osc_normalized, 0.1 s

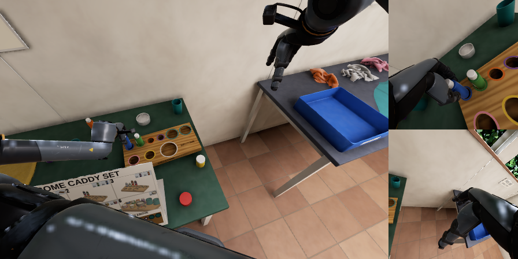R 550 -84 497, 0 0 -100, 100 0 0, 96, tips 17 -13 122, 29 106 123, 6 107 125, -18 107 121. L 442 471 104, -1 0 -100, -79 -61 1, 25, tips 16 -25 123, 25 -66 125, 6 -67 124, -14 -43 56. Base. Head 16 52. Camera 122 21 733, 59 17 -79, 28 -96 0

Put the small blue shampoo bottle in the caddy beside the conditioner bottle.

[0.000, 0.000, 0.000, 0.000, 0.000, 0.000, -1.00, 0.000, 0.000, 0.000, 0.000, 0.000, 0.000, 0.000, 0.000, 0.000, 0.000, 0.000, 0.000, 0.002, -0.002, -0.011, -0.005, -0.009, 0.000, 0.79, 0.000, 0.000, 0.000, 0.000, 0.000, 0.000, 0.000, 0.000, 0.000, 0.000, 0.000, 0.000, 0.000, 0.000, 0.000, 0.000, 0.000]
